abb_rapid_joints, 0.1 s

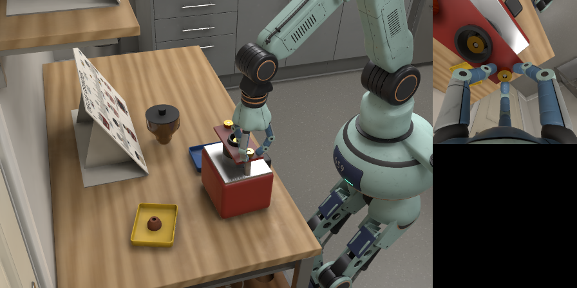R joints -7 11 108 -2 53 -98, 427 55 217, 1 0 -100, -28 96 -1, 33, tips 0 -25 146, 22 12 146, -21 13 146. Torso joints 262. Base. Camera 895 928 1002, -31 -73 -61, -92 38 2
MoveAbsJ [-7.4,10.9,107.8,-1.7,52.6,-97.6], vmax, fine, tool0;
g_MoveTo 33.5;
Set_thumb [0.0,-24.8,146.3];
Set_index [21.6,12.2,146.3];
Set_middle [-21.1,12.6,146.1];
Set_torso [261.8];
Set_base [0.0,0.0,0.0];

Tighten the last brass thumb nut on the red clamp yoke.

MoveAbsJ [-7.6,10.9,107.7,-2.2,52.7,-127.0], vmax, fine, tool0;
g_MoveTo 32.6;
Set_thumb [0.0,-22.9,146.2];
Set_index [19.6,11.3,146.3];
Set_middle [-19.6,11.6,146.1];
Set_base [-0.1,0.0,0.0];
